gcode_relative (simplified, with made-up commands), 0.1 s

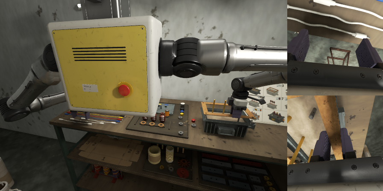R 334 -532 153, -1 0 -100, -100 4 1, 23. L 311 441 61, 0 0 -100, 0 -100 0, 94. Base. Camera -451 -207 573, 90 22 -38, 22 -97 -4

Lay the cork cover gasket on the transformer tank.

T1 G91 G1 X0.0 Y0.0 Z0.0 A0.0 B0.0 C0.0 S18.3
